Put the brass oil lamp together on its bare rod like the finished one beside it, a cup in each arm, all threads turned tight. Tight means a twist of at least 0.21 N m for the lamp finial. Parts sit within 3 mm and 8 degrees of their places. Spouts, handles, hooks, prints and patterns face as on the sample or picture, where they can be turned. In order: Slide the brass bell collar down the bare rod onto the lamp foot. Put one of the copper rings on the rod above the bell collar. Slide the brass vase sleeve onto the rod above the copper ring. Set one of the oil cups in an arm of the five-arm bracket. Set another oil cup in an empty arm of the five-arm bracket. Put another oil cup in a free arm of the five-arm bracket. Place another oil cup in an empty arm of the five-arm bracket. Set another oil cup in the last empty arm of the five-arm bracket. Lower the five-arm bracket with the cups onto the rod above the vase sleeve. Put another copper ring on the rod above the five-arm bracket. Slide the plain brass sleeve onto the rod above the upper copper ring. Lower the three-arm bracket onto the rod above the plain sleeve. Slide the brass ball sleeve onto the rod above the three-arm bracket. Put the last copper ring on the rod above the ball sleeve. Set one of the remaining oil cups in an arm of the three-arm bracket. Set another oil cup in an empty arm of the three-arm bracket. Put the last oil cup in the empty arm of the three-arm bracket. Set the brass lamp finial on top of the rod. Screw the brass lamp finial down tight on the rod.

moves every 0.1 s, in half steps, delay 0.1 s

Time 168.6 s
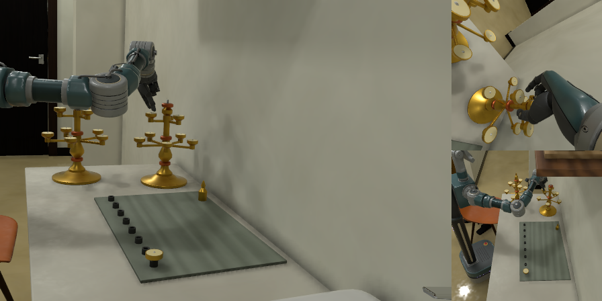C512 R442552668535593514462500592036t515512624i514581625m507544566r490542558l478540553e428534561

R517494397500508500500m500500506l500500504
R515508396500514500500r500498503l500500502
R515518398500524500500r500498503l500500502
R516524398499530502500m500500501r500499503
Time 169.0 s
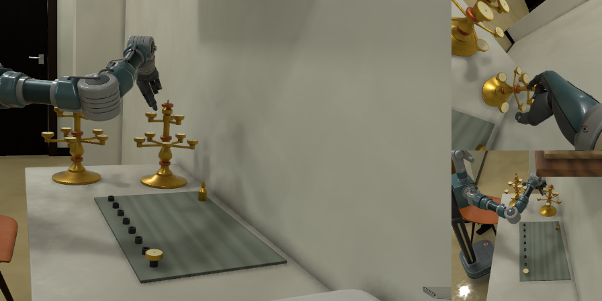C512 R446552645536592512470500595042t515508624i514585625m507544573r490540563l478539557e425534539

R516528400499532502500l500500502
R515532402498532499500r500501501
R515534402498532499500r500501501
R515536402500532500500r500501501l501500501
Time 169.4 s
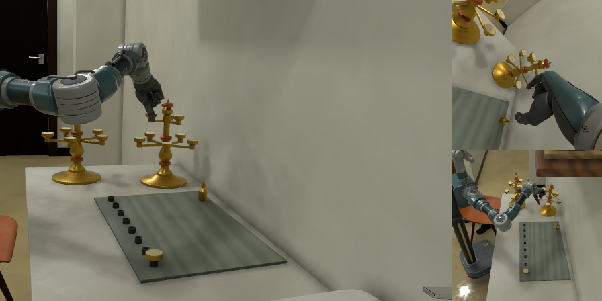C512 R450558623538593503494500600042t515508624i514585625m507544574r490540565l478539559e416533519

R515538402500532500500
R514540404500532500500e442486426
R514540404499532502500e441488434
R516540405499532502500e439488438
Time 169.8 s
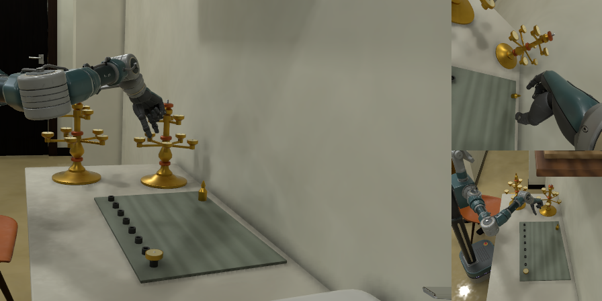C512 R453567601537593494518499598042t515508624i514585625m507544574r490540566l479539560e403529503

R516540405498532499500e442486447
R516540405498532499500
R514540404500532500500
R516540405500534500500
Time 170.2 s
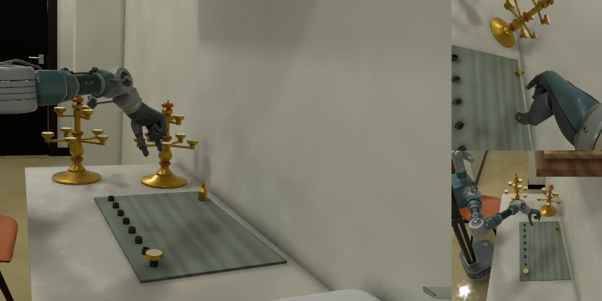C512 R457576580534593484542500591042t515508624i514585625m507544574r490540566l479539560e391526492

R516540405500534500500
R516542405500532500500e454494474
R517540403498532499500e461504479
R517538403498532499500
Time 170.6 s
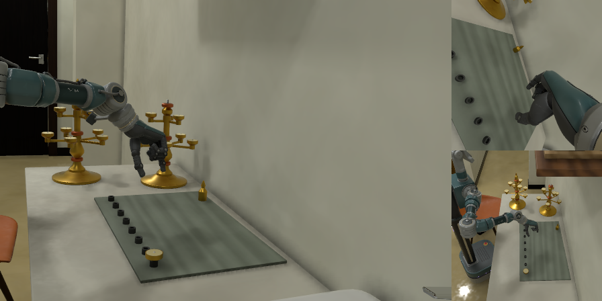C512 R461585558529593477563500578042t515508624i514585625m507544574r490540566l479539560e380525486

R516538405500532500500
R519538404500532500500
R519536404500532500500
R517536403500532500500e483510493
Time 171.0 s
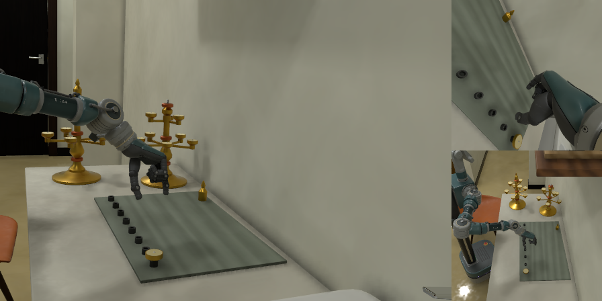C512 R464594536522593471580500560042t515508624i514585625m507544574r490540566l479539560e374525483

R517534403498530499500e485514494
R517532403498528499500e491512496
R514528408500520500500e494506498
R513524421500512500500e494500498
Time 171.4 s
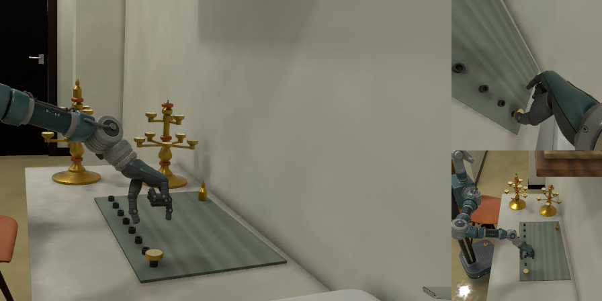C512 R468601515515593466591500542042t515508624i514585625m507544574r490540566l479539560e370527482

R509516441e500500500
R505510463498502499500
R502504484
hold
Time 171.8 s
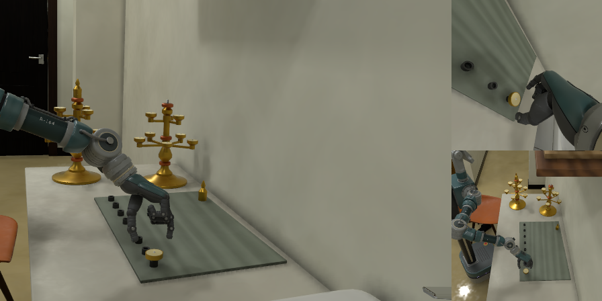C512 R469605503514593466593500538042t515508624i514585625m507544574r490540566l479539560e370526482

hold
hold
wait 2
R500498506
hold
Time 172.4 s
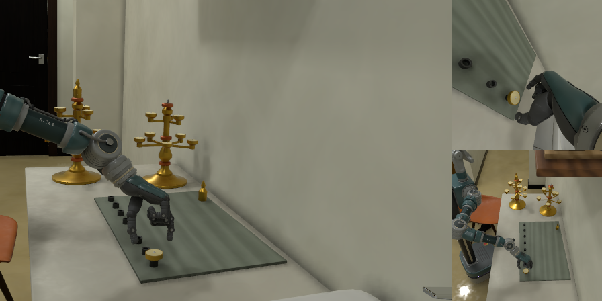C512 R470605503514593465593500538042t515508624i514585625m507544574r490540566l479539560e370526482

hold
hold
R501508503t500505500i500495500
R503520503
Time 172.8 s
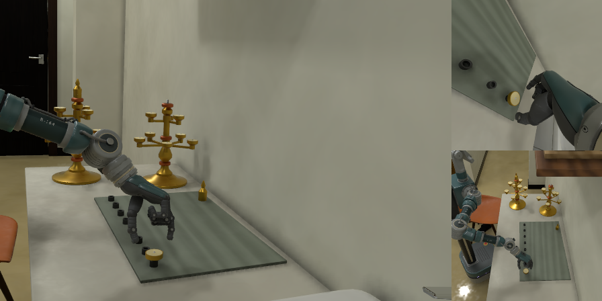C512 R470605503514593465592500538041t515509624i514584625m507544574r490540566l479539560e370527482

R503532503t500505500i500495500
R503538503t500504500i500495500
R500532504t500504500i500495500
R499522502i500495500
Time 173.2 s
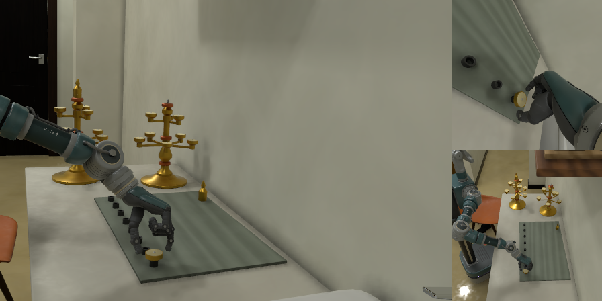C512 R471613503514593465592500538031t515515624i515577625m507544574r490540566l479539560e373530483

R499512502t500504500i500495500
Rt500504500i500495500
Rt500504500i500495500
Rt500504500i500494500
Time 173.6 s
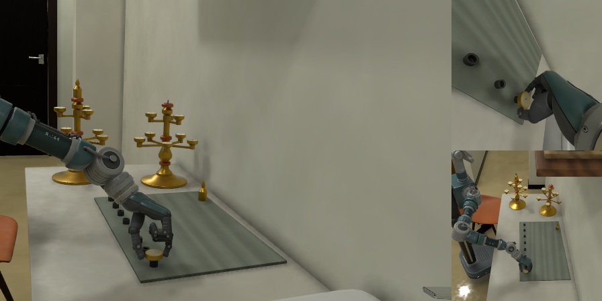C512 R471614503514593465593500538025t515519624i515572626m507544574r490540566l479539560e373531483

Rt501500500i500499500
Rt501505500i501495499l500500499
Rt501510498i502489497m500500497r500500497l500500497
Rt501515497i502485496
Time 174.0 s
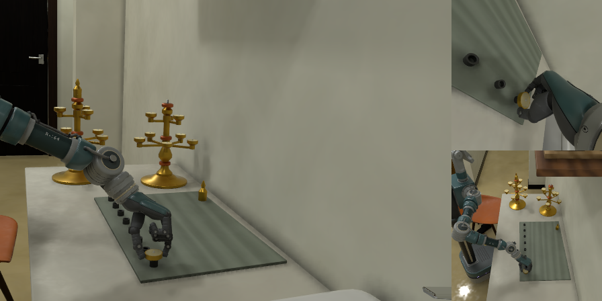C512 R471614503514593465592500538023t515520624i515570625m507544573r490540565l479539559e373531483

Rm500500497r500500497l501500497
Rt501515497i502486497m500500497r500500497l501501498
R497496503m500500497l501501498
R497484503m500500497r500500497l500500498
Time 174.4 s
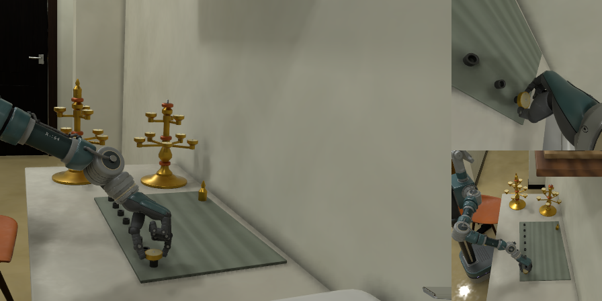C512 R471614503514593465592500538022t515521624i515570625m507544569r490540561l479540555e373531483

R498470504
R497450512m500500497r500500497l500500498e496480500
R496438526e494482500
R493434553e498488499
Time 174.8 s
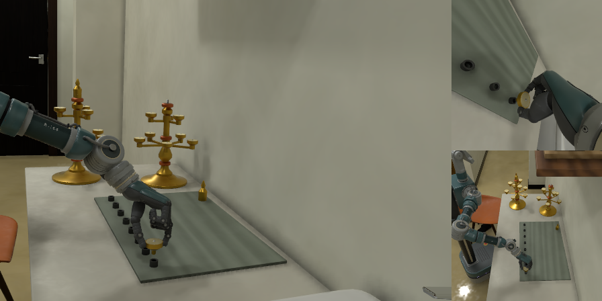C512 R470605506514593465593500538022t515521624i516570625m507544565r491540558l479540553e371527482

R492436581500498500500m500501498r499501499l500501498
R490442596
R489448599
R486450600500498500500m500500499r500501499l500501499
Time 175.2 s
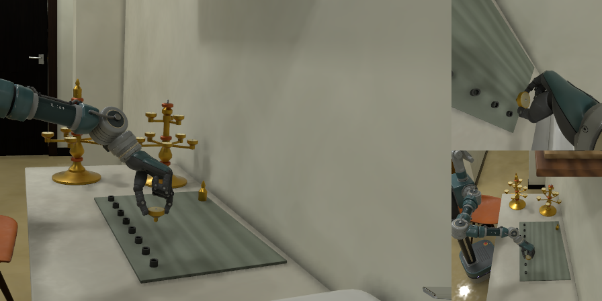C512 R469592525515593466592500539022t515521624i516570625m507545564r490541557l478541551e375525484

R485450602500496500500
R486450600500496500500e550510525
R488452601r500502499e554512527
R487452603500498500500e560508534
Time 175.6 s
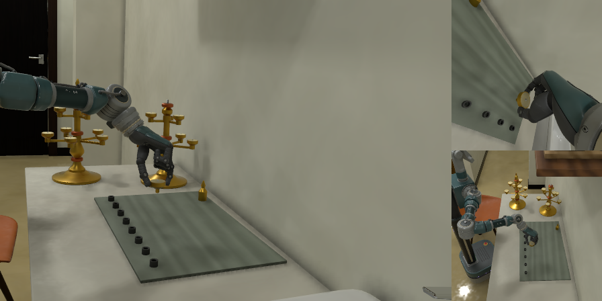C512 R466581547516593466591500541022t515521624i516570625m507545563r490542556l478542551e385527488

R485452602500496500500e565508542
R485454602e566514545
R486452600500496500500e571516558
R485454602
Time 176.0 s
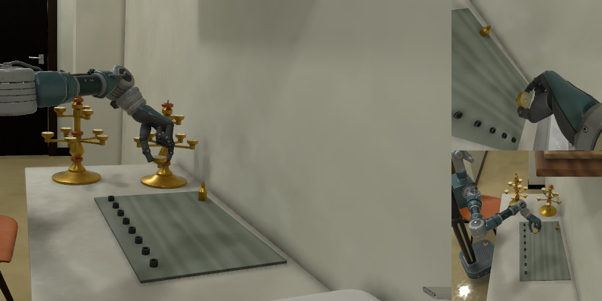C512 R464571569516593466590500543022t515521624i516570625m507545563r490543556l478542551e399529499

R485452602500498500500
R486454600500498500500
R486454600500496500500
R485454602
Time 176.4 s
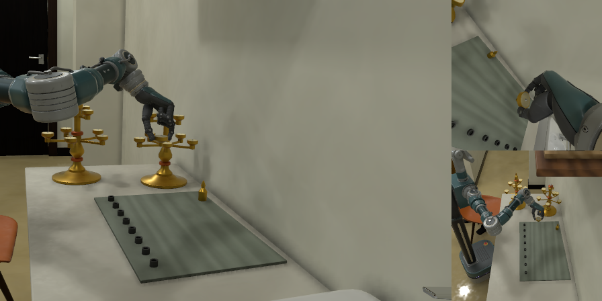C512 R461561591517593467589500545022t515521624i516570625m507545563r490543556l478542551e415532516

R484456600500498500500
R484456600500496500500
R486456600t502514497
R485458602500496500500
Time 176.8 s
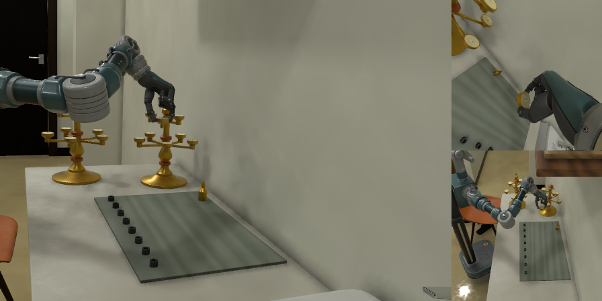C512 R459552613517593467588500547022t515521624i516570625m507545563r490543556l478542551e425533540

R485458602e519486605
R485460602501498498500e511478604
R485462602501496498500
R485462602
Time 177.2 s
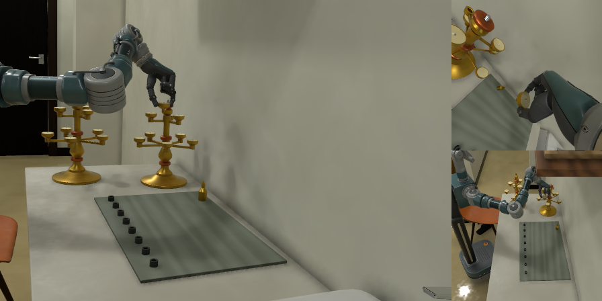C512 R457544636518593467587501549022t516521624i516570625m507545563r490543556l478542551e428529563

R486464605
R486470607500496500500
R488472606
R488478606501496498500
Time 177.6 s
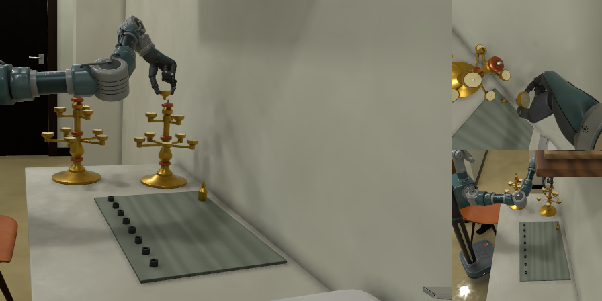C512 R455537660518593467586501551022t516521624i516570625m507545563r490543556l478542551e424524587

R489484608
R492496607503496499500
R494506602503496499500
R499524586
